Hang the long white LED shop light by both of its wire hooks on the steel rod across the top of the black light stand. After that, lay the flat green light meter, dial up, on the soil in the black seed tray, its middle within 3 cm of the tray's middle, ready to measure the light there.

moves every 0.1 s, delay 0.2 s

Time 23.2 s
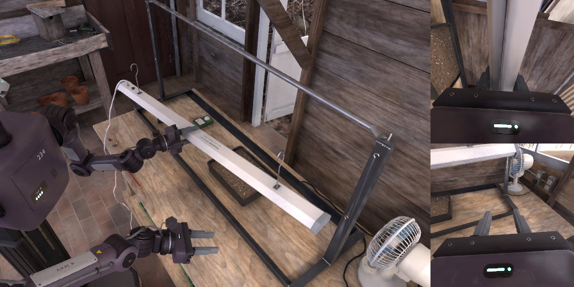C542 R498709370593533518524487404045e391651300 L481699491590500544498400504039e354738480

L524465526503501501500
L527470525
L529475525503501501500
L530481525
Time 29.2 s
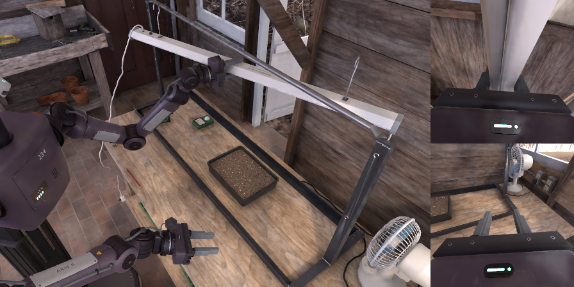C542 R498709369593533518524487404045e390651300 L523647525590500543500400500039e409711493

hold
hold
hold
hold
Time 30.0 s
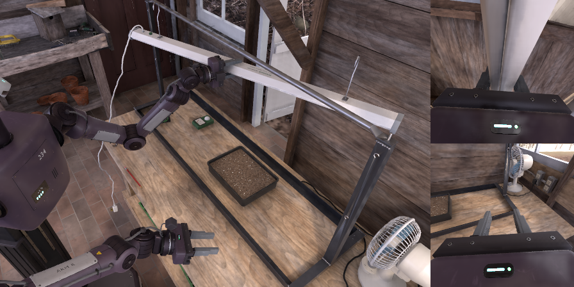C542 R498709369593533518524487404045e390651300 L523647525590500543500400500039e409711493

hold
hold
hold
hold
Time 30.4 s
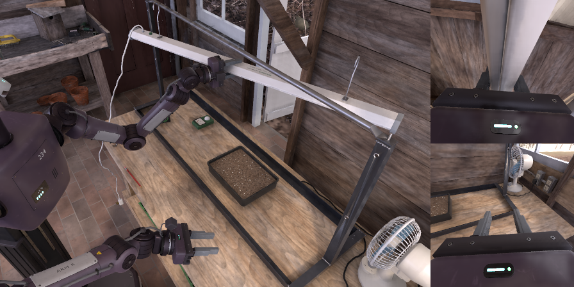C542 R498709369593533518524487404045e390651300 L523647525590500543500400500039e409711493

hold
hold
hold
hold
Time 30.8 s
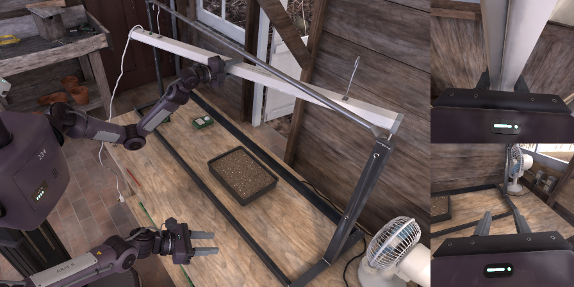C542 R498709369593533518524487404045e390651300 L523647525590500543500400500039e409711493

hold
hold
hold
hold
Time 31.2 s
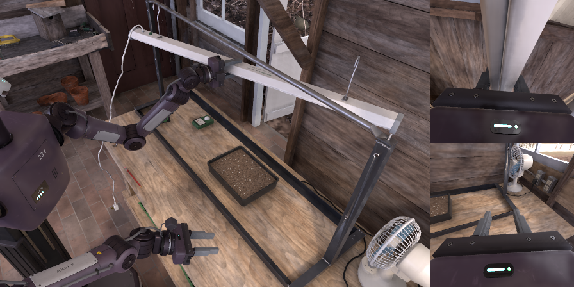C542 R498709369593533518524487404045e390651300 L523647525590500543500400500039e409711493

hold
hold
hold
hold
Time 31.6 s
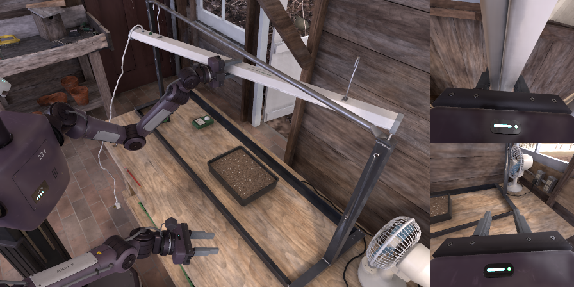C542 R498709369593533518524487404045e390651300 L523647525590500543500400500039e409711493

hold
hold
hold
hold
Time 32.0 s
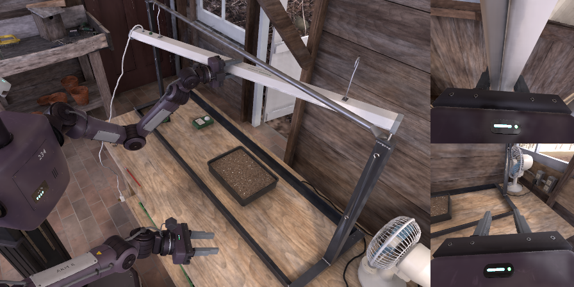C542 R498709369593533518524487404045e390651300 L523647525590500543500400500039e410711492

hold
hold
hold
hold
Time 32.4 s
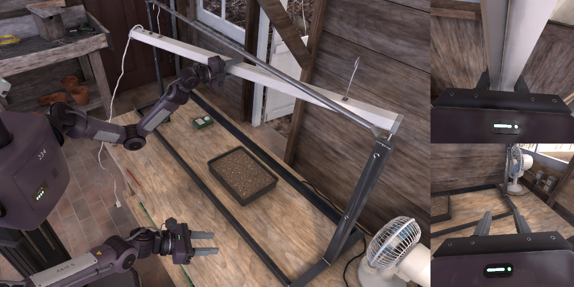C542 R498709369593533518524487404045e390651300 L523647525590500543500400500039e410711492

hold
hold
hold
hold
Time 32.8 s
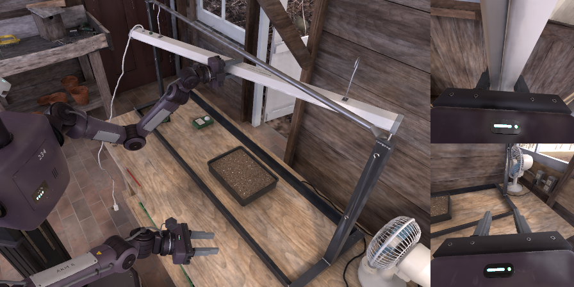C542 R498709369593533518524487404045e390651300 L523647525590500543500400500039e410711492

hold
hold
hold
hold
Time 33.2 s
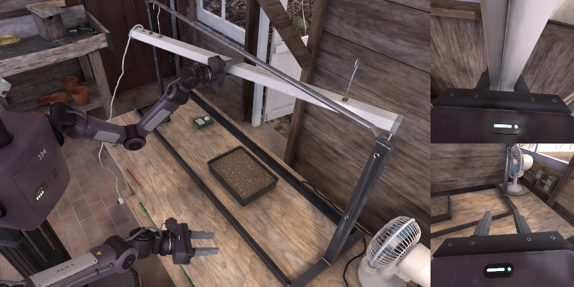C542 R498709369593533518524487404045e390651300 L523647525590500543500400500039e410711492

hold
hold
hold
hold
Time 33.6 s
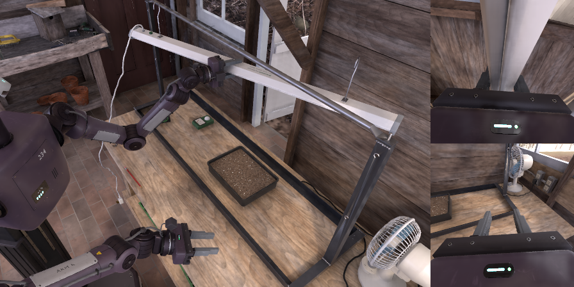C542 R498709369593533518524487404045e390651300 L523647525591500542501400500039e410711492

hold
hold
hold
hold
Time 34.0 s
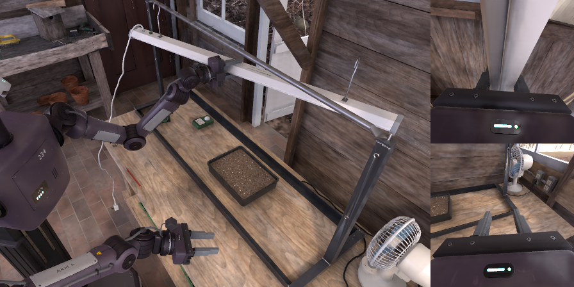C542 R498709369593533518524487404045e390651300 L523647525591500542500400500039e409711492

hold
hold
L498500498
L498504498
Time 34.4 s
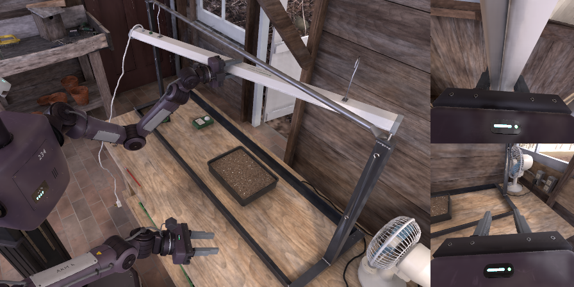C542 R498709369593533518524487404045e390651300 L523647525591500542501400500039e410711492

L498511498501502501500
L497516499
L498521499501502500500
L498524499501502500500
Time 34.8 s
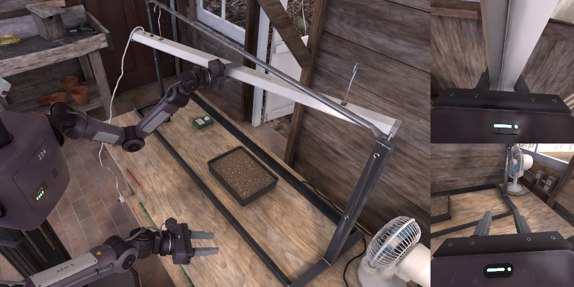C542 R498709369593533518524487404045e390651300 L523652525591501541501400500039e408713492

L498525498500502500500
L498523498500502501500
L498517498501503501500e494508494
L499512498501504500500e496506495
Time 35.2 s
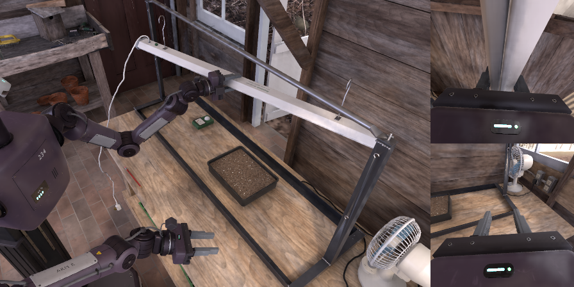C542 R498709369593533518524487404045e390651300 L523664525593500537500400500039e402719491

L499506498501505500500
R498498499 L498500499501505500500
L498497498501505501500
L499496497501505501500
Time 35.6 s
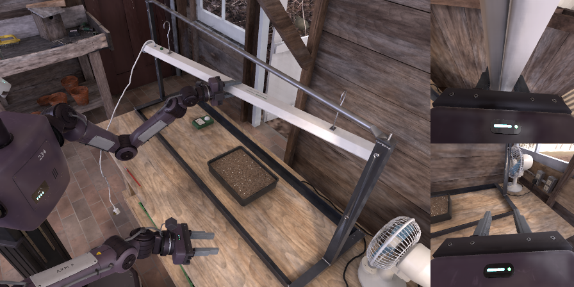C542 R498709369593533518524487404045e390651300 L524670525595500532500400500039e399722489

L499495497501506501500
L499496497501507501500
L498496498501507501500
L498496498501506501500
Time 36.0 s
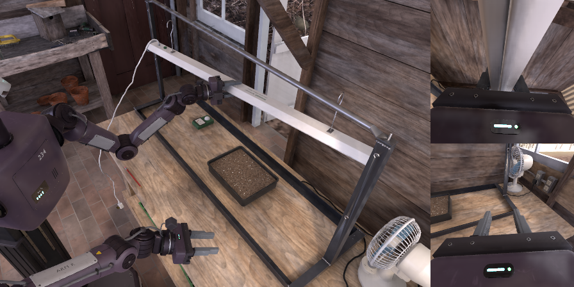C542 R498709369593533518524487404045e390651300 L524670524597500525500400500039e399722489

L498496498502505501500
L498496497502504500500
L498496498501504500500
hold
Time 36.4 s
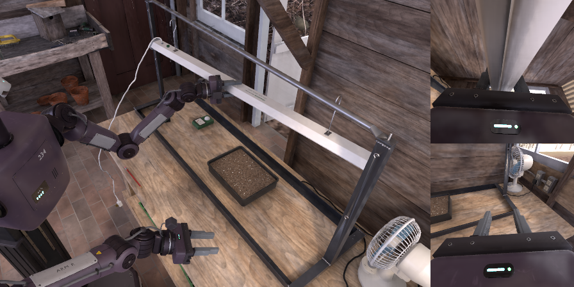C542 R498709369593533518524487404045e390651300 L524670524599501516501400500039e400721490

L498496499501501501500
hold
L498496497502503500500
hold
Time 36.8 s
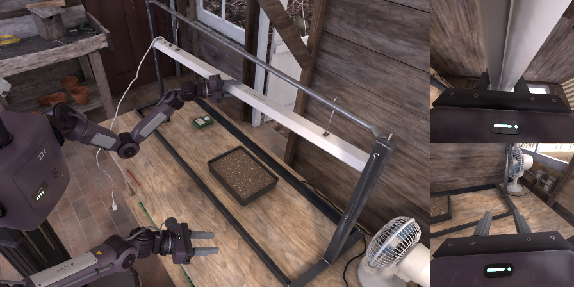C542 R498709369593533518524487404045e390651300 L524670524599501514501400500039e400720490

hold
hold
hold
hold
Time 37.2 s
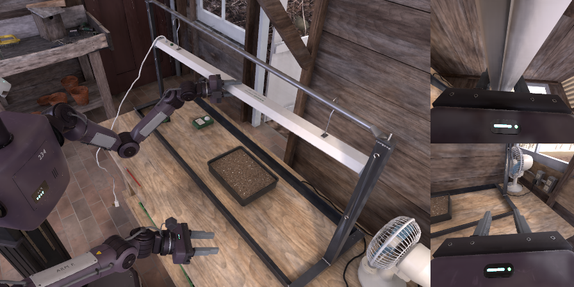C542 R498709369593533518524487404045e390651300 L524670524599500513500400499039e401720491

L497495499500502500500
hold
L498496498
hold
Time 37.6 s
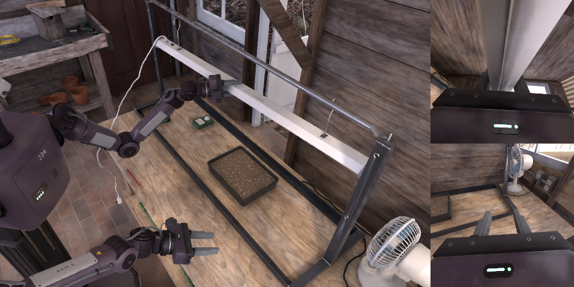C542 R498709369593533518524487404045e390651300 L524670524599500512500400500039e401720491

hold
hold
hold
hold
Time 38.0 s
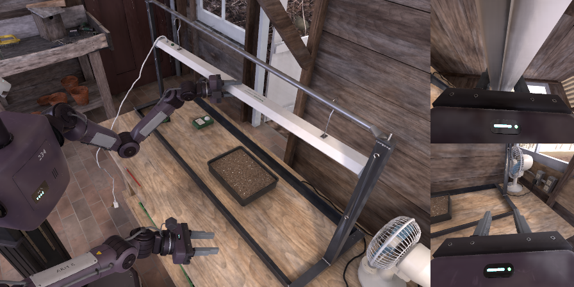C542 R498709369593533518524487404045e390651300 L524670524599500512500400500039e401720491

hold
hold
hold
hold
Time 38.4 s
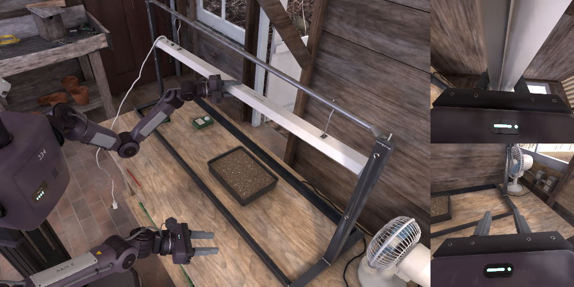C542 R498709369593533518524487404045e390651300 L524670524599500512500400500039e401720491

hold
hold
hold
hold
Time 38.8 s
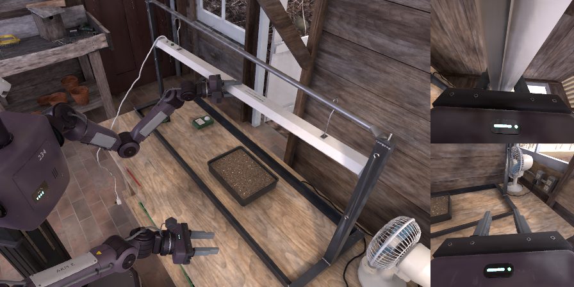C542 R498709369593533518524487404045e390651300 L524670524599501512501400500039e401720491

hold
hold
hold
hold
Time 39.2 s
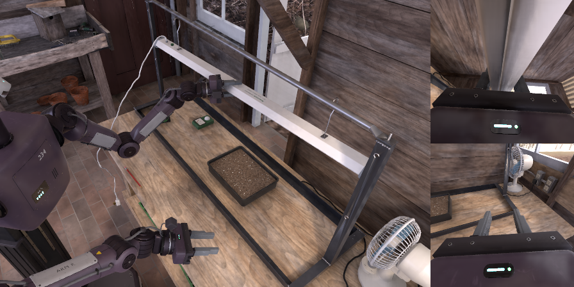C542 R498709369593533518524487404045e390651300 L524670524599500512501400500039e401720491

hold
hold
hold
hold
